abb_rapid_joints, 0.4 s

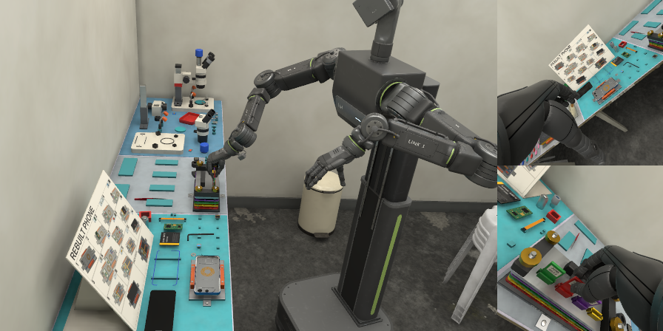R joints 52 46 -88 98 16 -66 91, 528 -228 113, 4 -5 -100, 95 -29 5, 0, tips 13 34 104, 20 44 105, 5 45 105, -8 36 47, -18 35 43. L joints 129 101 -121 138 75 -67 26, 387 323 387, 0 0 -100, -97 26 0, 81, tips 13 10 103, 18 -89 104, 3 -90 105, -11 -90 102, -24 -88 86. Torso joints 867. Base. Camera 991 1235 1016, -33 -81 -48, -94 34 7
T_ROB_R: MoveAbsJ [52.4,46.3,-88.2,97.6,16.0,-65.6,90.6], vmax, fine, tool0;
T_ROB_R: g_MoveTo 0.0;
T_ROB_R: Set_thumb [12.6,34.3,103.7];
T_ROB_R: Set_index [20.5,44.4,105.0];
T_ROB_R: Set_middle [5.1,44.6,105.3];
T_ROB_R: Set_ring [-8.2,35.6,47.0];
T_ROB_R: Set_little [-18.3,35.5,42.8];
T_ROB_L: MoveAbsJ [129.0,101.1,-120.7,137.9,75.5,-66.6,25.9], vmax, fine, tool0;
T_ROB_L: g_MoveTo 80.6;
T_ROB_L: Set_thumb [12.6,10.3,103.3];
T_ROB_L: Set_index [17.7,-89.1,104.2];
T_ROB_L: Set_middle [3.3,-89.6,105.2];
T_ROB_L: Set_ring [-10.5,-90.1,102.1];
T_ROB_L: Set_little [-23.6,-87.9,85.7];
Set_torso [866.8];
Set_base [0.0,0.0,0.0];

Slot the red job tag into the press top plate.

T_ROB_R: MoveAbsJ [51.7,45.7,-88.3,96.4,15.3,-64.9,90.9], vmax, fine, tool0;
T_ROB_R: Set_thumb [18.4,66.8,82.9];
T_ROB_R: Set_index [15.1,26.4,95.5];
T_ROB_R: Set_middle [3.9,26.4,93.2];
T_ROB_R: Set_ring [-8.3,35.8,46.7];
T_ROB_R: Set_little [-17.9,35.0,42.9];
